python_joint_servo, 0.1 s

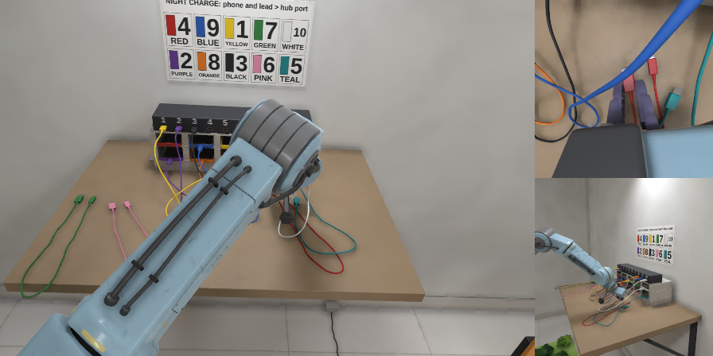R joints 21 59 23 77 18 31 -87, 755 -4 37, 42 43 -79, 72 -70 0, 15. Torso joints 537. Camera 15 -242 609, 78 27 -56, 36 -93 5
arm.servo_j([0.362, 1.030, 0.402, 1.351, 0.316, 0.542, -1.522])
arm.gripper.move(0.015)
torso.move(0.537)

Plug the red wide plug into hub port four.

arm.servo_j([0.433, 0.931, 0.424, 1.439, 0.303, 0.583, -1.545])
arm.gripper.move(0.000)
